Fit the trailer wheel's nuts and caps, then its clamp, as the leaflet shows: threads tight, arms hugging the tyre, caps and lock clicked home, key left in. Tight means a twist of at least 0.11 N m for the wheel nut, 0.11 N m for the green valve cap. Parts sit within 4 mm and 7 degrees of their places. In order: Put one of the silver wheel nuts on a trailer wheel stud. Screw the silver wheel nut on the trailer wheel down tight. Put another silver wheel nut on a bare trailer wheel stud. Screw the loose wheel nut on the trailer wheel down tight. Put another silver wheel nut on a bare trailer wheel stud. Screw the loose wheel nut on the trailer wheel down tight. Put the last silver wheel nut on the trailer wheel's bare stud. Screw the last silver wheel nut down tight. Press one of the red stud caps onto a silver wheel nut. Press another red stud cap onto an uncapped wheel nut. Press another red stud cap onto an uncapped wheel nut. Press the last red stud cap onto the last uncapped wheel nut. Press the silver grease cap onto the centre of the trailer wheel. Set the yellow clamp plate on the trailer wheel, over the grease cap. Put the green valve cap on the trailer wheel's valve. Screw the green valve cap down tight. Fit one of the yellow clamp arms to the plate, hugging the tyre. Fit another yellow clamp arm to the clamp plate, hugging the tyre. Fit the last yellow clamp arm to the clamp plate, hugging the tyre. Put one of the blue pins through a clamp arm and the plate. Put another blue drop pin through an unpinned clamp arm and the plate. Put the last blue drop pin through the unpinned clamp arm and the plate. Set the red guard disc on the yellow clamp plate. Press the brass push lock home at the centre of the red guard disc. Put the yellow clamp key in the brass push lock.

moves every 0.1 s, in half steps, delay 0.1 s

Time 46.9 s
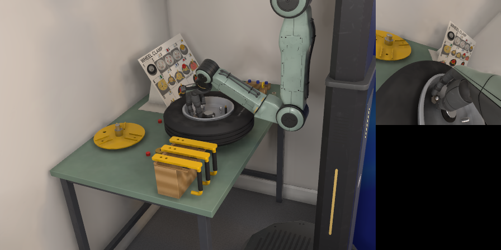C528 R492696644500600500468500595000t507546649i532568650m508554584r486551574e577673584

Rt511506498i496494497
Rt511507497i495493496
Rt512508497i495492497
Rt511509497i494491497
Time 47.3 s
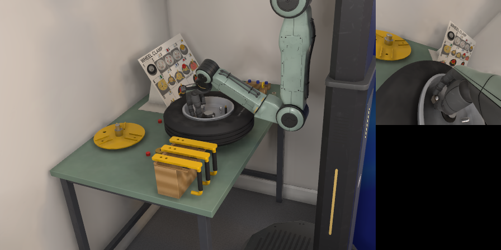C528 R492696644500600500468500595001t512543649i528571650m508554584r486551574e577673584

Rt511511497
hold
Rt504500500i498501500
Rt503497499i499504500
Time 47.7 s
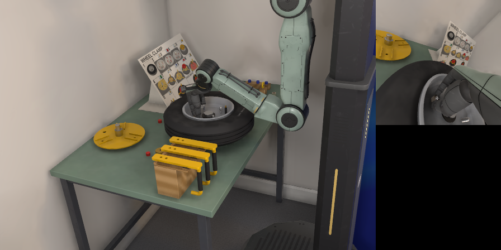C528 R492696644500600500468500595005t519540649i521574651m508554584r486551574e578673584

Rt502496499i499505499
Rt498497499i502503499
Rt491500500i507500500
Rt486504500i513496500
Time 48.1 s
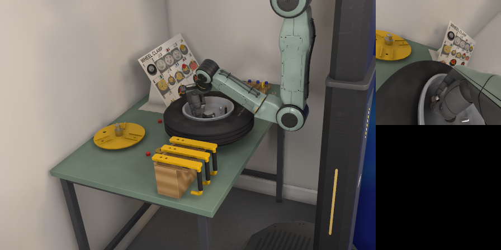C528 R492696644500600500468500595010t519536648i522578650m508554584r486551574e578673584

Rt486508500i513493500
Rt493508500i507492500
Rt501509500i499491499
Rt508511499i495489498
